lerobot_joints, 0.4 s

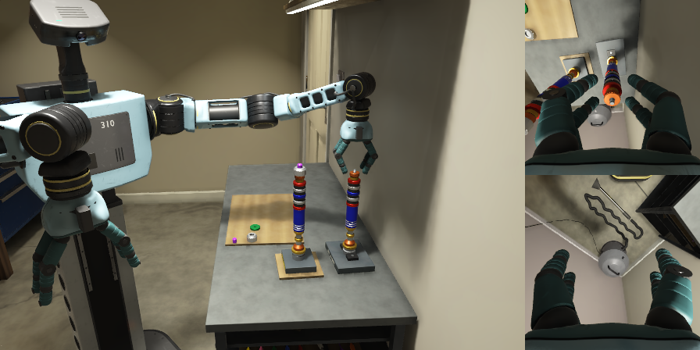R joints 108 36 -96 82 -76 97 136, 530 -172 313, 0 0 -100, 0 100 0, 112, tips 19 -66 131, 19 66 131, -19 66 131, -19 -66 131. L joints 83 61 -56 53 -111 109 32, 506 554 289, 0 0 -100, 71 70 0, 39, tips 19 28 131, 19 -27 131, -19 -28 131, -19 27 132. Torso joints 693. Base. Camera 1080 -300 658, -70 62 -36, 67 74 -2
{"right_j1.pos": 107.7, "right_j2.pos": 35.5, "right_j3.pos": -95.5, "right_j4.pos": 81.8, "right_j5.pos": -76.4, "right_j6.pos": 96.8, "right_j7.pos": 136.4, "right_grip.pos": 100, "right_thumb_x.pos": 18.6, "right_thumb_y.pos": -65.8, "right_thumb_z.pos": 131.2, "right_index_x.pos": 18.6, "right_index_y.pos": 65.7, "right_index_z.pos": 131.2, "right_middle_x.pos": -18.6, "right_middle_y.pos": 65.7, "right_middle_z.pos": 131.2, "right_ring_x.pos": -18.6, "right_ring_y.pos": -65.7, "right_ring_z.pos": 131.2, "left_j1.pos": 83.0, "left_j2.pos": 60.6, "left_j3.pos": -55.8, "left_j4.pos": 52.7, "left_j5.pos": -110.6, "left_j6.pos": 109.4, "left_j7.pos": 31.9, "left_grip.pos": 35, "left_thumb_x.pos": 18.6, "left_thumb_y.pos": 27.7, "left_thumb_z.pos": 131.3, "left_index_x.pos": 18.6, "left_index_y.pos": -27.1, "left_index_z.pos": 130.9, "left_middle_x.pos": -18.6, "left_middle_y.pos": -27.8, "left_middle_z.pos": 130.9, "left_ring_x.pos": -18.6, "left_ring_y.pos": 27.5, "left_ring_z.pos": 131.6, "t1.pos": 693.2, "forward.pos": 0.0, "left.pos": 0.0, "turn_left.pos": 0.0}

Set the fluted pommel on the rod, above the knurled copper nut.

{"right_j1.pos": 107.7, "right_j2.pos": 35.5, "right_j3.pos": -95.5, "right_j4.pos": 81.8, "right_j5.pos": -76.5, "right_j6.pos": 96.8, "right_j7.pos": 136.3, "right_grip.pos": 100, "right_thumb_x.pos": 18.6, "right_thumb_y.pos": -65.8, "right_thumb_z.pos": 131.2, "right_index_x.pos": 18.6, "right_index_y.pos": 65.7, "right_index_z.pos": 131.2, "right_middle_x.pos": -18.6, "right_middle_y.pos": 65.7, "right_middle_z.pos": 131.2, "right_ring_x.pos": -18.6, "right_ring_y.pos": -65.7, "right_ring_z.pos": 131.2, "left_j1.pos": 92.7, "left_j2.pos": 53.9, "left_j3.pos": -60.8, "left_j4.pos": 39.8, "left_j5.pos": -114.4, "left_j6.pos": 110.5, "left_j7.pos": -19.2, "left_grip.pos": 35, "left_thumb_x.pos": 18.6, "left_thumb_y.pos": 27.8, "left_thumb_z.pos": 131.2, "left_index_x.pos": 18.6, "left_index_y.pos": -26.7, "left_index_z.pos": 130.8, "left_middle_x.pos": -18.6, "left_middle_y.pos": -28.3, "left_middle_z.pos": 130.8, "left_ring_x.pos": -18.6, "left_ring_y.pos": 28.4, "left_ring_z.pos": 131.5, "t1.pos": 693.2, "forward.pos": -0.1, "left.pos": -0.1, "turn_left.pos": 0.0}
